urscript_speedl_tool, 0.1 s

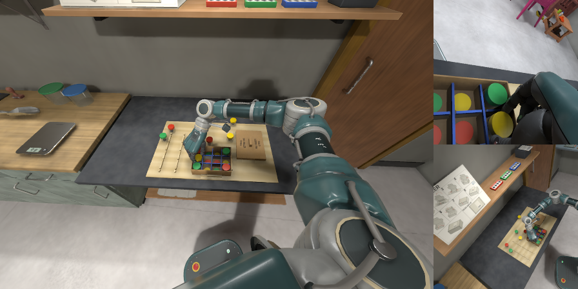R -84 553 359, 0 100 0, -60 0 -80, 19, tips 15 23 125, 15 70 126, 6 44 68, -10 41 61, -22 40 56. Base. Head -21 52. Camera 608, 0 79 61, 100 0 0

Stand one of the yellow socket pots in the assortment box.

speedl(in_tool([0.002, -0.004, -0.001, -0.01, 0.00, -0.03]), a=5)
rq_move(198)
set_thumb([-0.001, -0.021, 0.002])
set_index([0.000, 0.011, 0.000])
set_middle([0.000, 0.000, 0.000])
set_ring([0.000, 0.000, 0.000])
set_little([0.000, 0.000, 0.000])
set_base([0.000, 0.000, 0.00])
set_head([0.00, 0.00])
